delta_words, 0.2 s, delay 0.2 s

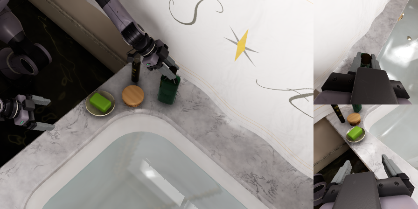R -266 1388 733, 75 63 21, 27 0 -96, 94. L 169 1278 867, 71 67 -22, -31 2 -95, 29. Camera 1475, 8 87 49, 100 -9 0

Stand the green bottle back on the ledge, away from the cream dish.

R right 0 L down 4 tipaway 0 close 10
